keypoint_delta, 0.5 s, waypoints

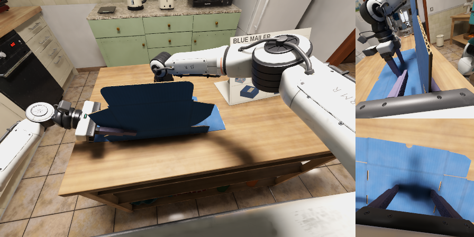R -48 495 408, 0 100 1, 99 0 12, 110. L -166 424 303, 89 42 15, 11 11 -99, 47. Base. Head -9 52. Camera 1360, 0 78 62, 100 0 0

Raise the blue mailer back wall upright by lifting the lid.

R499515498498501497507499499 L501544511497494529506509451 B500500500 E500500
